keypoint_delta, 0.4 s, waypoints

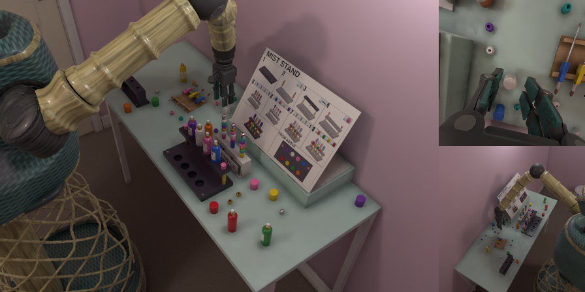R 16 1041 1301, 0 100 0, -56 0 83, 43. Base. Camera 1901, 0 71 70, 100 0 0

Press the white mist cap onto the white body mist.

R511546507497499503502499496
